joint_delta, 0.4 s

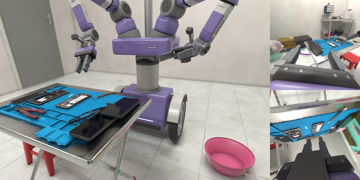R joints 12 50 -2 130 163 47 -13, 487 -139 106, 73 27 -63, -22 96 16, 28. L joints 60 51 2 135 100 75 -36, 375 254 160, 89 -44 -10, -45 -87 -19, 94. Torso joints 12. Camera 1045 421 272, -84 -42 -35, -44 90 -4

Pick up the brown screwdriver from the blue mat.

R143597188481504528843500 L500500500500499500500500
